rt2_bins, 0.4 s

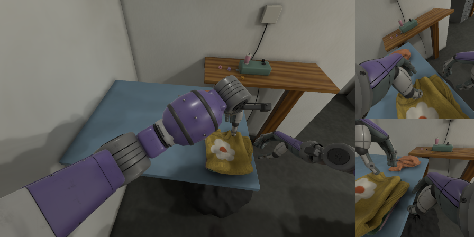R 496 -249 32, -3 57 -82, 100 5 0, 37, tips 15 21 124, 21 73 125, 4 73 125, -13 73 122. L 537 -142 103, -14 -19 -97, -98 15 11, 52, tips 15 -13 124, 21 -80 126, 4 -80 125, -12 -81 122. Base. Head 8 48. Camera 152 11 544, 66 9 -74, 14 -99 0

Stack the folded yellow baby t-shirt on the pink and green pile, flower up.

0 128 128 128 128 128 128 158 128 128 128 128 128 128 128 128 128 128 128 128 136 118 116 128 132 128 116 128 128 128 128 128 128 128 128 128 128 128 128 128 128 128 128 128
